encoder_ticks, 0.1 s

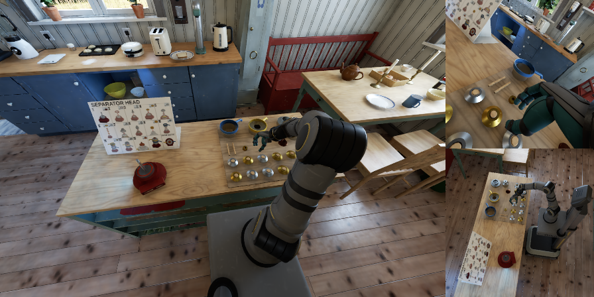R joints 36 19 9 114 44 39 -69, 452 -98 139, -16 22 -96, 97 21 -11, 31, tips 13 17 105, 20 61 105, 5 61 105. Torso joints 560. Base. Head -8 52. Camera 14 147 725, 61 -9 -79, -15 -99 0
2463,2266,2149,3350,2554,2491,1267,31,13,17,105,20,61,105,5,61,105,560,0,0,2048,1952,2640

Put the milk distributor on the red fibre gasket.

2515,2319,2112,3288,2551,2479,1221,31,13,17,105,20,61,105,5,61,105,560,0,0,2048,1952,2640
